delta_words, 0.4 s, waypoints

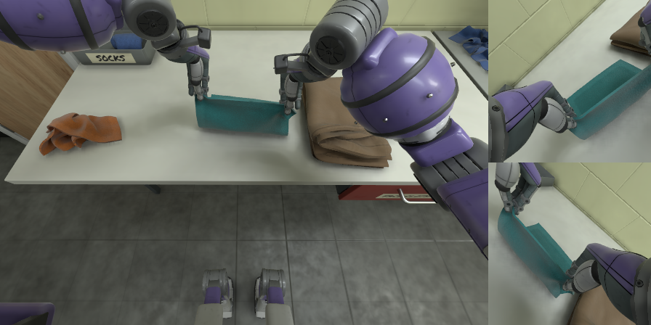R 104 342 334, 2 99 -14, -16 15 98, 0, tips 15 39 126, 22 52 126, 5 51 125, -13 47 122. L -108 339 377, -4 98 -20, -21 -21 -96, 0, tips 15 -39 125, 21 -51 126, 3 -47 125, -13 -47 122. Base. Head 0 62. Camera 1251, 0 88 47, 100 0 0

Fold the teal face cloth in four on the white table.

R right 10 down 19 away 45 tipnear 10 cw 1 tipright 2t506544475i496472486m500487494 L right 7 down 22 away 48 tipnear 9 ccw 1 tipleft 3t506459477i497527486m503511493r500499500 B500500500
